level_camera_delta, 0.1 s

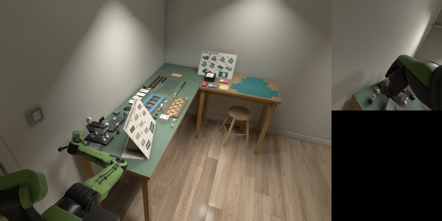R -576 945 1008, -22 85 49, -12 -52 85, 16, tips 15 25 124, 15 68 125, 6 44 74, -10 40 66. Base. Camera 1072, 1 57 82, 100 -2 0

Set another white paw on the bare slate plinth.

R508498523493516509501t500500500i500500500m500500500r500500500 B500500500
